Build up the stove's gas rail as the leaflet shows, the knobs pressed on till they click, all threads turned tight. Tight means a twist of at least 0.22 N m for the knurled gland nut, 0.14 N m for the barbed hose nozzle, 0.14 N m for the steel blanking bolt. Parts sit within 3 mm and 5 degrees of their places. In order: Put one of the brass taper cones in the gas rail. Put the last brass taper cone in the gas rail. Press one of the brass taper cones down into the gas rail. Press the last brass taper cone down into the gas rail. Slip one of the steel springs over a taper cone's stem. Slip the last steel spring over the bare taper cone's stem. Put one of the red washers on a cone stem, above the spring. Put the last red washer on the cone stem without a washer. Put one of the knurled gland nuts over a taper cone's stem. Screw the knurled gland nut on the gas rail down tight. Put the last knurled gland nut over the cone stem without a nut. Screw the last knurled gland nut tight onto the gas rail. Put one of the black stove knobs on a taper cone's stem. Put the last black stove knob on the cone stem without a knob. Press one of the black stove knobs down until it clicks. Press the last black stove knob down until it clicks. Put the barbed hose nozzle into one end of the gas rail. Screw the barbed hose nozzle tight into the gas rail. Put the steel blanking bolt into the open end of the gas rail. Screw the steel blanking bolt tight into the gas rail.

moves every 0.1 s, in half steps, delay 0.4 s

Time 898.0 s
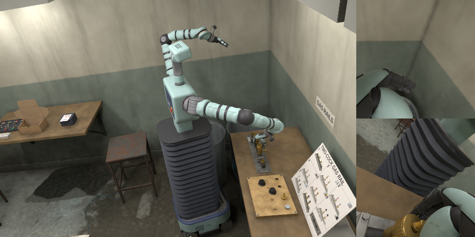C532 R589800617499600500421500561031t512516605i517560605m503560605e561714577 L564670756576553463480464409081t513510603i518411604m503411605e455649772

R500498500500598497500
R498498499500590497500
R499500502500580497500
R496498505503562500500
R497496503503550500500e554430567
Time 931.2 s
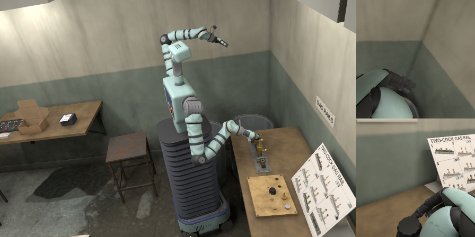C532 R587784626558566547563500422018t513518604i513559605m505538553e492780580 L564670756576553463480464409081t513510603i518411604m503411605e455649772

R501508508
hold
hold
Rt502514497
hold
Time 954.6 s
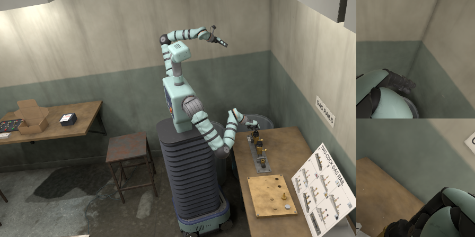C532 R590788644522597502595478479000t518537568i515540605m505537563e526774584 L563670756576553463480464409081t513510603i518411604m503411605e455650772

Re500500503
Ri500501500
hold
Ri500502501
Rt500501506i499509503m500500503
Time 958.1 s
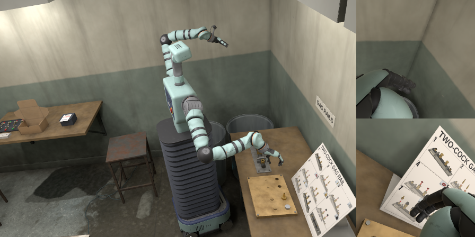C532 R597788557508600501590493458040t513513604i518566605m504566605e501745547 L564670756576553463480464409081t513510603i518411604m503411605e455650772

R506548430499508504500
R503550448499508504500
R501542473
R501530493
R500516500
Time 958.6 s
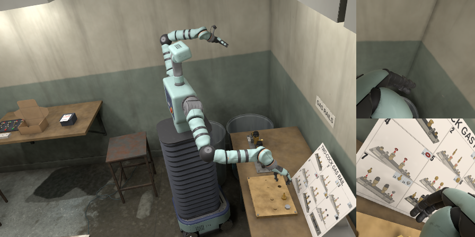C532 R600797530503600500587498451040t513513604i518566605m504566605e505744548 L564670756576553463480464409081t513510603i518411604m503411605e455650772

hold
hold
hold
hold
hold
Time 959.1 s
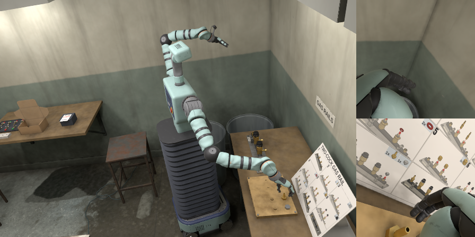C532 R601808522501600500585500448040t513513604i518566605m504566605e510748551 L564670756576553463480464409081t513510603i518411604m503411605e455650772

R499494504
R498494506
hold
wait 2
R499510502499502502500
R500522500
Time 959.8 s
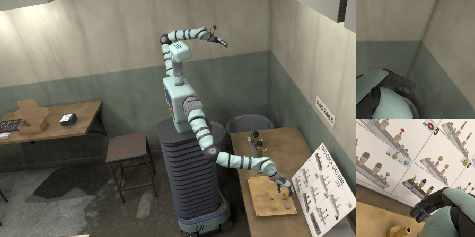C532 R601808523501600500585500448040t513513604i518566605m504566605e510749551 L564670756576553463480464409081t513510603i518411604m503411605e455650772

R499526502
R499526502
R499522502
R499518502
hold
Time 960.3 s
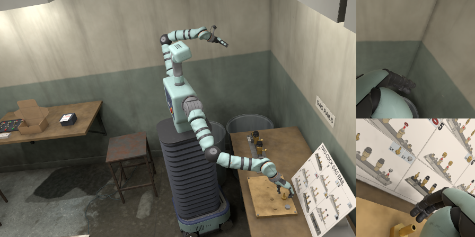C532 R601811523500600500585500447040t513513604i518566605m504566605e511750552 L564670756576553463480464409081t513510603i518411604m503411605e455650772

R499498502
hold
hold
Rt500505500i500495500m500495500
hold
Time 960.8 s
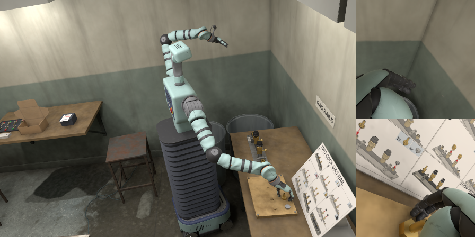C532 R601817523500600500585500447040t513513604i518566605m504566605e512753554 L564670756576553463480464409081t513510603i518411604m503411605e455650772

Ri500495500m500495500
Rt500504500i500495500m500495500
Ri500495500m500495500
Rt500503500i500495500m500495500
Rt500504500i500494500m500495500
Rt500504500i500494500m500495500
Rt500499500i500494500m499500500
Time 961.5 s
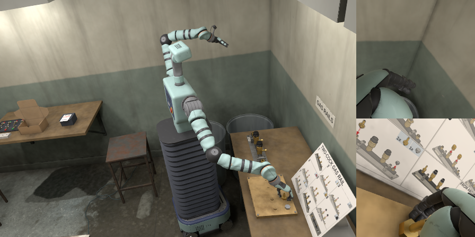C532 R601817523500600500585500447028t513518604i518560605m504559605e512753554 L564670756576553463480464409081t513510603i518411604m503411605e455650772

Rt500507498i500495498m500498499
Rt501516496i500491497m500496498
Rt502523493i499487495m501493497
R497490500
R497478500t502522493i499486495m500492497
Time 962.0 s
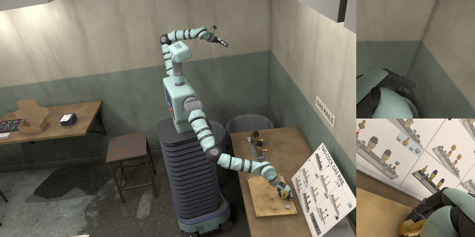C532 R601817523500600500585500447023t513519605i518554606m503555606e512753554 L564670756576553463480464409081t513510603i518411604m503411605e455650772

R497464503
R498452506
R499438514500496500500
R498422524500490500500
R496416543502484501500
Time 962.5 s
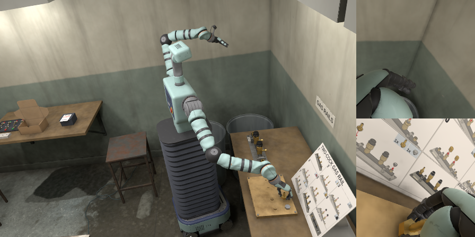C532 R601814522500600499585500447019t513522604i517554605m503554605e512752553 L564670756576553463480464409081t513510603i518411604m503411605e455650772

R495418560502476501500
R493424575500470500500
R493434585500468500500
R494444593502468501500
R493450597502466501500
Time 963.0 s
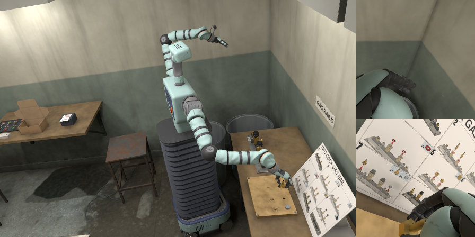C532 R600796530500600499589500455019t512522604i517554605m503554605e507744548 L564670756576553463480464409081t513510603i518411604m503411605e455650772

R493456600503466500500
R495462601503466500500
R494468603502468501500
R492474605502468501500
R492478605501466498500
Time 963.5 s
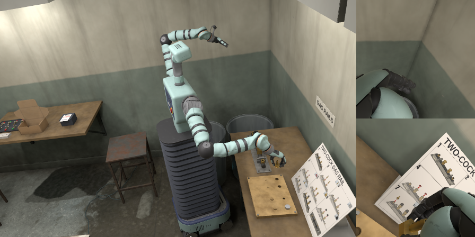C532 R598781553500600499599500484019t512522604i517554605m503554605e503734544 L564670756576553463480464409081t513510603i518411604m503411605e455650772

R494480606501466498500e532502508
R494484606502466501500e540508512
R494488606502466501500
R494492609503466500500
R494494609503466500500
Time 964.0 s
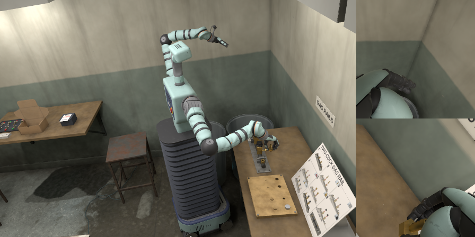C532 R596774581500600499599500515019t512522604i517554605m503554605e507730543 L564670756576553463480464409081t513510603i518411604m503411605e455650772

R493498607503466500500e554532531
R493500607501466498500e555538537
R493504607500466500500e557542544
R494508606502466501500
R492514605503466500500
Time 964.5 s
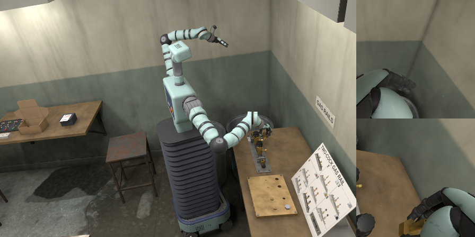C532 R595773610500600499589500545019t512522604i517554605m503554605e520734548 L564670756576553463480464409081t513510603i518411604m503411605e455649772

R492520602503464500500
R492524599503464500500
R491530596500464500500
R492538589500464500500e531542569
R494546580501466498500t503522493i500485495m501493498
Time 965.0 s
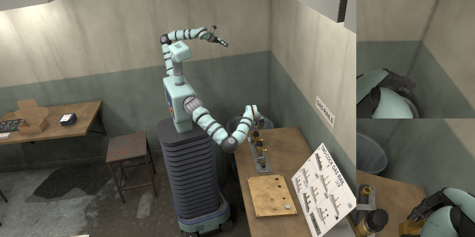C532 R593776639500600499570500571019t512522604i517554605m503554605e535744561 L564671756576553463480464409081t513510603i518411604m503411605e455649772

R494554565501468498500
R493556546501472498500
R496550527501480498500
R498538512500490500500
R497522503500484500500
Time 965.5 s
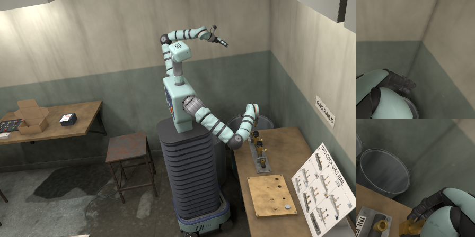C532 R591788663500600499543501590019t512522604i518554605m503554605e545755579 L564670756576553463480464409081t513510603i518411604m503411605e455649772

R498506499501464498500t504518494i498487495m500495498
R498498499500438500500t503515496i498489496m500496499e525486517
R497498497499412502500i498488496
R498496499500396500500t503518494i498486495m501495498
R500494500502392501500t503520493i498485494
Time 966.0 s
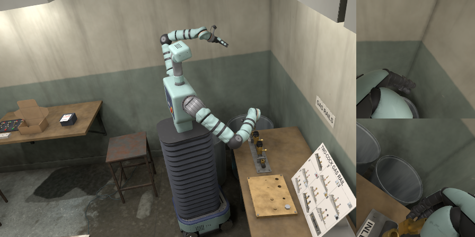C532 R591799669501600499523500597019t512523604i519554606m503554605e546760586 L564670756576553463480464409081t513510603i518411604m503411605e455649772

R497496500500392500500t503521492i498484494m501494497
R496494499500390500500t503521493
R497494497498390499500m500494498
R498496499498392499500
R498496499498392499500
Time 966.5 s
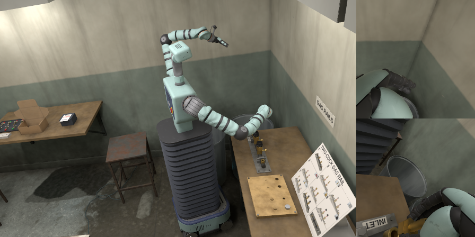C532 R591799668500600500439500580019t514522604i518554605m503553605e556753597 L564671756576553463480464409081t513510603i518411604m503411605e455649772

R500496497498390499500
R500496497498390499500e510464560
R500496497497390497500t501521493i500485495m501495498e513456541
R500494497497392497500e513458526
R500496497498392499500e511464512
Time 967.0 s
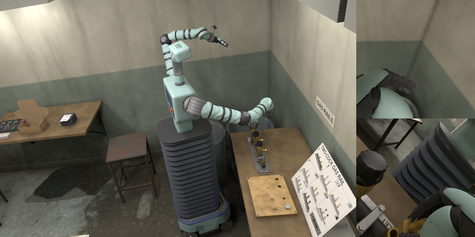C532 R591799668500600502401500489019t514522604i517554605m503553605e565744620 L564671756576553463480464409081t513510603i518411604m503411605e455650772

R500496497500392500500e509474495
R500496497502392501500e506488479
R497498497500404500500
R497498497500426500500
R498496499500454500500
